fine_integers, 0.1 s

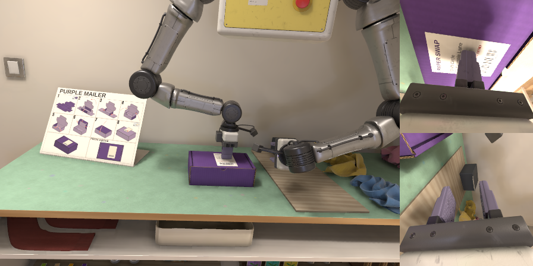R 34 -71 155, 91 30 -27, 25 10 96, 41. L 87 105 91, 0 0 -100, -95 -32 0, 0. Base. Camera -879 -10 466, 93 22 -29, 25 -97 7
3372,-7138,15469,11913,16772,12600,4108,8712,10476,9125,-25478,18342,52,0,0,0,0

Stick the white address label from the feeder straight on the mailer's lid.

4580,-9094,16060,11872,16690,12628,6008,8619,10515,9025,-25470,18318,48,21,-5,-9,-1
